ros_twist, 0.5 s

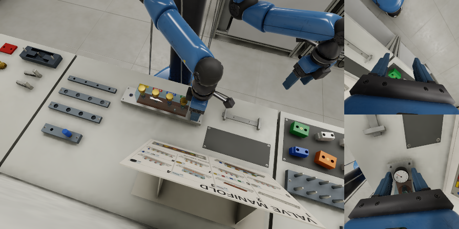R 436 185 897, 0 1 -100, 100 1 0, 52. L 248 494 966, 0 0 -100, -57 82 0, 64. Base. Camera 783 180 1534, -43 -11 -90, -30 95 3

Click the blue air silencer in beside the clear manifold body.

right_twist: {linear: {x: 0.025, y: -0.046, z: 0.139}, angular: {x: -0.01, y: 0.00, z: 0.18}}
right_gripper: {position: 0.052}
left_twist: {linear: {x: 0.000, y: 0.000, z: 0.000}, angular: {x: 0.00, y: 0.00, z: 0.00}}
left_gripper: {position: 0.064}
cmd_vel: {linear: {x: 0.000, y: 0.000}, angular: {z: 0.000}}
